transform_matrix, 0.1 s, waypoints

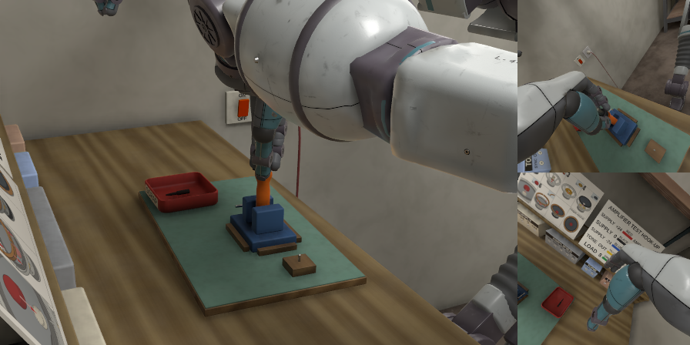R 535 -449 315, 0 0 -100, 100 0 0, 119, tips 21 -14 152, 30 130 154, 6 130 155. L 491 -202 126, 0 -1 -100, 63 78 -1, 13, tips 22 -42 153, 34 -76 154, 9 -76 154. Camera 963 510 451, -51 -78 -37, -84 54 2
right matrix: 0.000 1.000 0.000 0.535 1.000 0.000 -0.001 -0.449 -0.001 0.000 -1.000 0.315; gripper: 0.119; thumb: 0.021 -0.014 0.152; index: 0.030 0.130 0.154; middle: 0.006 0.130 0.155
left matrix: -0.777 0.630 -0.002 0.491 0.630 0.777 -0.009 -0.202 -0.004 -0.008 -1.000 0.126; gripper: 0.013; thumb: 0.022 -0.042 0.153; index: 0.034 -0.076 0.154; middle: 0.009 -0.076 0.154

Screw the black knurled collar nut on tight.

right matrix: 0.000 1.000 0.000 0.535 1.000 0.000 0.000 -0.450 0.000 0.000 -1.000 0.315
left matrix: -0.507 0.862 -0.003 0.490 0.862 0.507 0.005 -0.202 0.006 0.000 -1.000 0.126; gripper: 0.000; thumb: 0.023 -0.052 0.150; index: 0.033 -0.071 0.153; middle: 0.009 -0.071 0.152
